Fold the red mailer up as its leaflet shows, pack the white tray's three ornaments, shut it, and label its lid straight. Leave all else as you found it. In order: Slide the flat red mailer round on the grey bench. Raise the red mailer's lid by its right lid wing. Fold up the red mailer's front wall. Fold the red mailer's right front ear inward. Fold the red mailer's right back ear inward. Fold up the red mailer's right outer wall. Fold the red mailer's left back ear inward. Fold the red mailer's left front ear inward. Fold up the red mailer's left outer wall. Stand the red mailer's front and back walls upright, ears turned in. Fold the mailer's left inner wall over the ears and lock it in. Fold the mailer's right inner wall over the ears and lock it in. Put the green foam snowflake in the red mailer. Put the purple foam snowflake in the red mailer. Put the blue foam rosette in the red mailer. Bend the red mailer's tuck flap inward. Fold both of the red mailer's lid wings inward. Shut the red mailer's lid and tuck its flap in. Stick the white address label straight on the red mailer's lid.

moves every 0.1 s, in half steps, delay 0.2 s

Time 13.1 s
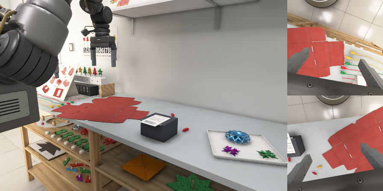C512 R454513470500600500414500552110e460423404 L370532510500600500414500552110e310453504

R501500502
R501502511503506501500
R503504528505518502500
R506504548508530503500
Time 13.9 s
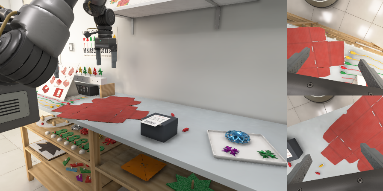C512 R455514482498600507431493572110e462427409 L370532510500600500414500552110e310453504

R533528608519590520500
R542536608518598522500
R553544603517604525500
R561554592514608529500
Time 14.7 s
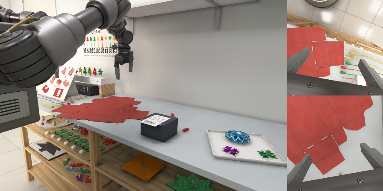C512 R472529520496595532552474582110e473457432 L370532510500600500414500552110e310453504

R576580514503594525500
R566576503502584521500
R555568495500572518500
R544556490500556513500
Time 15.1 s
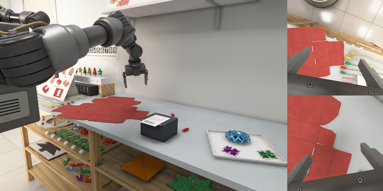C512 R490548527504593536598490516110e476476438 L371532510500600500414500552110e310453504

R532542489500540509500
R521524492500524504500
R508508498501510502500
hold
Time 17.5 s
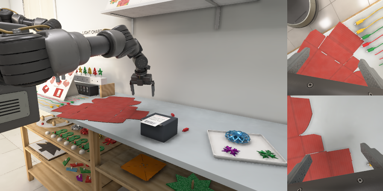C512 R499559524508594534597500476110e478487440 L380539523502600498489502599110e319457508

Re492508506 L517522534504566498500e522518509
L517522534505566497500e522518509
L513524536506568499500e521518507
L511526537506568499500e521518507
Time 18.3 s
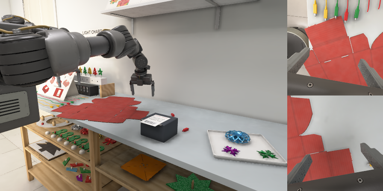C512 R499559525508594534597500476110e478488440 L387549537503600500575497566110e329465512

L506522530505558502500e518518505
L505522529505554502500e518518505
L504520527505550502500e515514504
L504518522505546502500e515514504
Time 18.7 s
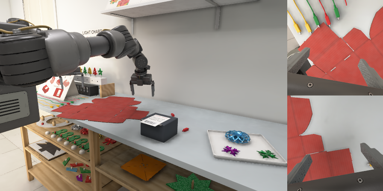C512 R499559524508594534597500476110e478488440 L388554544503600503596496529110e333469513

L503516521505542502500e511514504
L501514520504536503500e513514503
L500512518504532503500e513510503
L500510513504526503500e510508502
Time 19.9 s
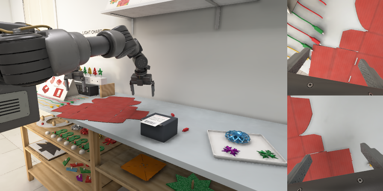C512 R499559524508594534597500476110e478488440 L389560552502600507597500476110e339474514

hold
R501514502500500500460 L500514500500500500460
R502530504500500500460 L501530502500500500460
R501540506498500501460 L501540506500500500460
R501538506500500500460 L502538508500500500460
R500538504500500500460 L500538504500500500460
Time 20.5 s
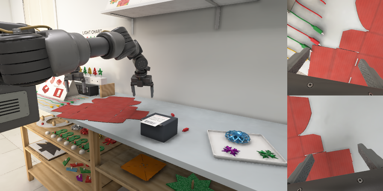C512 R499562525508594533597500476092e477490441 L389563552502600507597500476104e339476514

R502538504500500500460 L501536502500500500460
R500538504500500500460 L502538504500500500460
R501538506500500500466 L501538506500500500460
R501538506 L500540504500500500467
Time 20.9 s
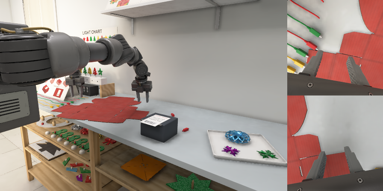C512 R499570526508594533597500476034e474497443 L389571553502600506597500476047e340482515

R500536504 L500536504
R501530502 L499532503
R502526499 L500524500
R503522501 L501522497
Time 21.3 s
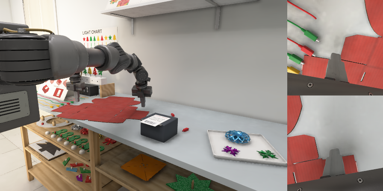C512 R499578527508594533597500476000e470504445 L390579554501600506597500476000e342487516

R500522500 L500520500
R498514501 L500514500
hold
hold
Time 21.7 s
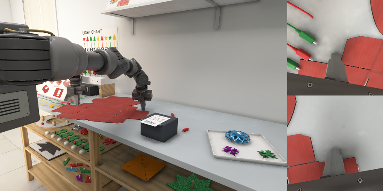C512 R500583527508594533597500476000e469508445 L390584554502600506597500476000e343490516

R499506494e510496497 L504504494
R497504484e529486490 L507502488
R498504468498504501500 L509502482500504500500
R498504454498508501500 L512502479500508500500
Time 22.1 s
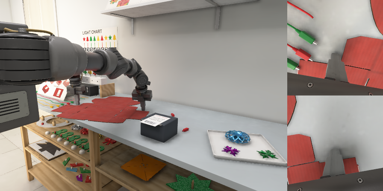C512 R500583527508594534597500476000e469508445 L390584554502600507597500476000e343490516

R502502441496510502500 L516502479498510501500
R501502435496510502500 L520502477498512501500
R500502433498510501500 L519502480500512500500
R496502428498512501500 L515502477499514498500
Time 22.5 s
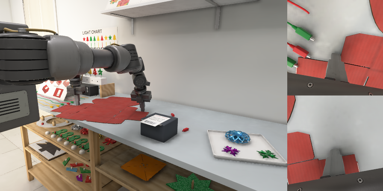C512 R499583520510594533596500472000e485503438 L391584552501600507596501472000e343490516

R494502420498514501500 L518502473499516498500
R492502415498516501500 L519502471499516498500
R489502410498518501500 L518502469498516501500
R484502410500518500500 L516502470498518501500
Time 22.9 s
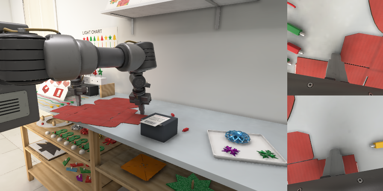C512 R498583506513594532593500463000e500502426 L394584548502600507593501463000e343489516

R482500413501516502500 L514502471497518499500
R481502416498516501500 L511502472499516498500
R480502423498516501500e521484474 L509502473499514498500
R479500430498514501500e514474482 L508502476500514500500
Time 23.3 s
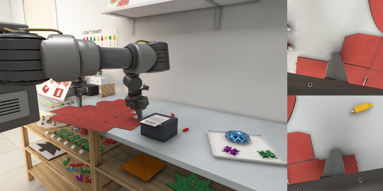C512 R495583487517594531588500452000e511502414 L398584542503600507588501452000e344488516

R480500436498512501500e509472487 L509502478498514501500
R482500444498510501500e505470491 L509502478497512499500
R483500452498510501500e499466498 L506502481497510499500
R486496462499508503540e497466499 L504498485500510500500
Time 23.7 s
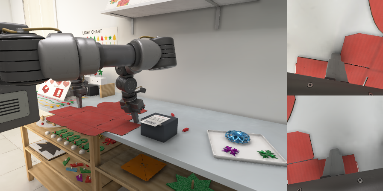C512 R491583473520594529582500443000e514498409 L399584537503600507582501443000e345487515

R495476489502502508540e507466483 L501480488501514497500
R506454517508496516540 L499460494501520493500
R507454528513490522540 L494460487500528491500
R504470527518488527540 L489480474499534489500e454478502
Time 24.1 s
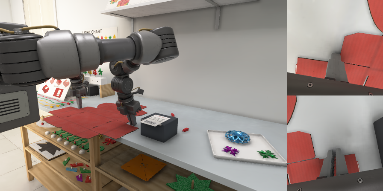C512 R488581466519594528579502439014e515491407 L400583534505600506577500436000e344486515

R503480528519486529538 L487492469501536488500
R502482530519486531500 L488494470501536488500
R501480529521488530500 L487492469501536488500
R503480528521488530500 L488492466500536487500
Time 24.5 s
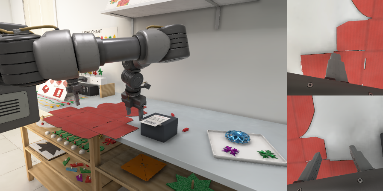C512 R490574471500592540582523447071e522492395 L398577529513599504561495421000e335481516

R502478526521488530500 L488492466501536488500
R502478526519486531500 L487492469501536488500
R502478526519486529500 L487492469501536488500
R502478526520488528500 L488494466501536488500
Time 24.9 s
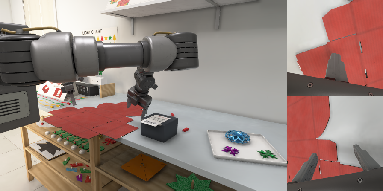C512 R490570477477583551578547459080e526498385 L396576523522597501537492408000e325480516

R503478523520488528500 L488494466501536488500
R503476523521488530500 L486492467501536488500e462498496
R505476524519488531500 L488492466501536488500e462496496
R509480527519488529500 L488494466501536488500
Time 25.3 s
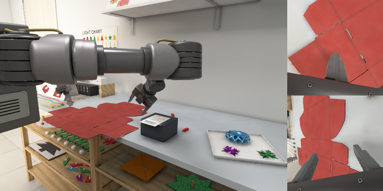C512 R490565482456568559570567474080e527504380 L393574516530595495511491401000e317481516

R512484530519486529500 L486492467501536488500
R519494533520488528500 L485492465498538487500
R538518537514492520500 L486492467499536489500
R553540539508496512500 L485492465501536488500
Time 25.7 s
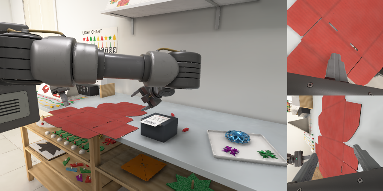C512 R492561487440551562558581489080e527511382 L391573510535593488487492401000e309481515

R538532528504498504500 L486492467501536488500
R514514511 L485494465501536488500
L484492463501536488500
L484492463501534488500e482500495
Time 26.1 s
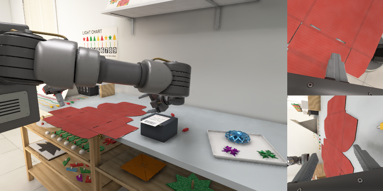C512 R500566495431537562547588499080e522518391 L387571502539589478458496409000e303482514

L491494478501522493500e494494496
hold
L500500500
R500500500
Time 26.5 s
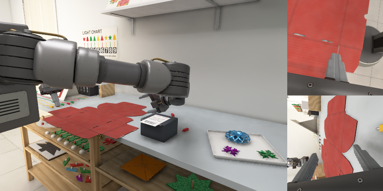C512 R500566495431537562547588500080e522518391 L385569495540587470439500421000e300482514

L499502498
R499500503500498500500 L504520489
R499502507 L509542478
L511552472497498499500
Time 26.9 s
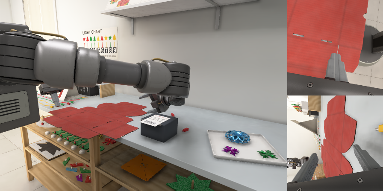C512 R501566495431537562547588500080e522518391 L384570495539587470439500421000e300482514

L510550475
L505538484
L501526493
L500518500e501522502
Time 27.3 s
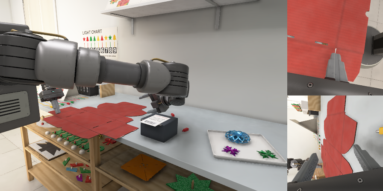C512 R501566496431537561547588500080e522518393 L387579490540586469439499420000e304488516

R496502504 L500518500e496528502
R474508520 L500514500
R451514537
R438516546
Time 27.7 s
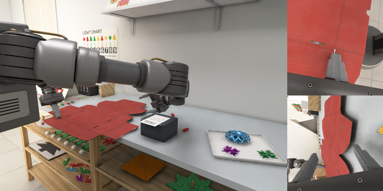C512 R500566496431537562547588500080e521518393 L387583489540586469439500420000e304493516

R442514544
R464508527
R487502511
hold
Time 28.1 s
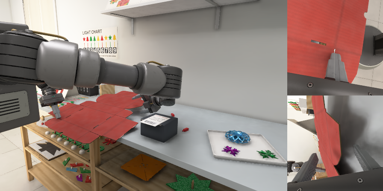C512 R489569505430537561547588500080e517521400 L387584490540586469439500420000e304494516

R500500500500500500460
R500500500500500500460
R500500500500500500460
R500500500500500500460
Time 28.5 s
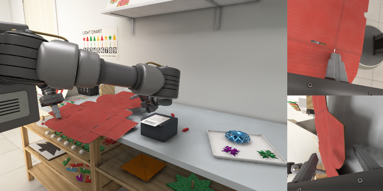C512 R488570506431537561547588500080e517521401 L387584489540586469439500420000e304494516

R500500500500500500460
R500500500500500500464
hold
hold
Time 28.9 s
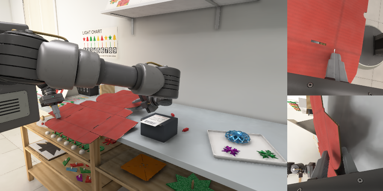C512 R488570506431537562547588500029e517521401 L387584489540586469439500420000e304494516

hold
R504504498499498498500
hold
hold
